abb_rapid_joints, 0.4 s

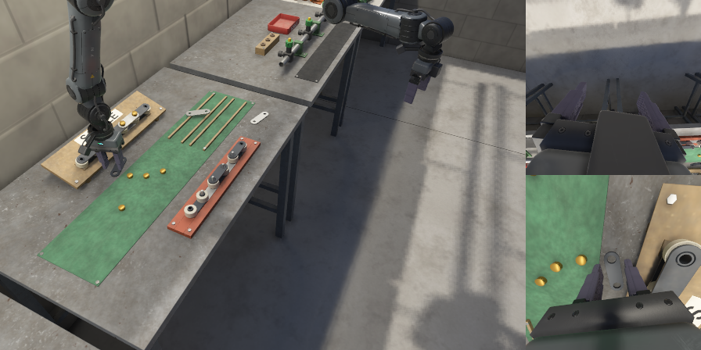R joints -26 78 -83 78 19 1 -37, -94 -610 884, 0 -1 -100, -81 -58 0, 39. L joints 17 -2 -7 84 0 -101 7, 526 185 1041, 0 0 -100, 0 -100 0, 94. Torso joints 685. Base. Camera 831 -975 1726, -45 54 -71, 76 65 2
T_ROB_R: MoveAbsJ [-26.4,78.4,-82.5,77.7,18.9,0.9,-36.9], vmax, fine, tool0;
T_ROB_R: g_MoveTo 39.4;
T_ROB_L: MoveAbsJ [16.9,-2.1,-6.9,83.8,0.0,-100.7,7.1], vmax, fine, tool0;
T_ROB_L: g_MoveTo 94.0;
Set_torso [685.3];
Set_base [0.0,0.0,0.0];

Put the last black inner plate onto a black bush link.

T_ROB_R: MoveAbsJ [-25.4,75.3,-82.0,73.8,17.5,1.7,-37.2], vmax, fine, tool0;
Set_base [0.1,0.1,0.0];
